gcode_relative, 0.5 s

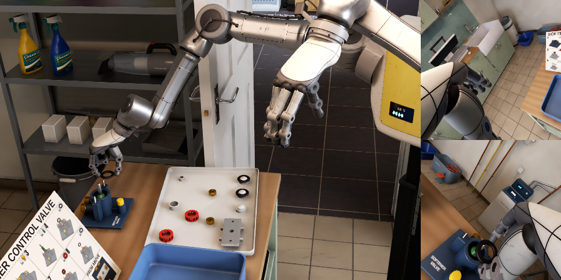R 573 -763 156, 3 -1 -100, 75 -67 3, 25, tips 14 21 134, 16 77 135, 7 47 71, -11 45 63. L 653 5 626, 0 0 -100, -100 0 0, 104, tips 9 10 133, 25 -112 135, 7 -113 135, -11 -113 131. Base. Camera 1355 527 1096, -60 -63 -50, -70 71 -5

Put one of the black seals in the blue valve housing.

T1 G91 G1 X18.1 Y-18.6 Z-12.8 A0.4 B0.1 C-8.2 S9.6
